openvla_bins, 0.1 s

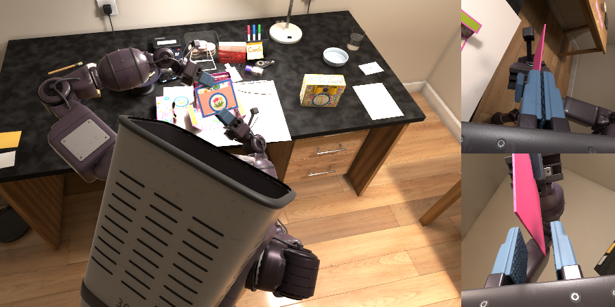R -32 -143 1256, -69 -65 -31, -33 -10 94, 28. L -72 -250 1231, 86 38 34, 33 9 -94, 1. Camera 1843, 4 -60 -80

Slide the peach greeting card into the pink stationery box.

130 127 132 133 140 126 76 127 120 129 134 127 131 1
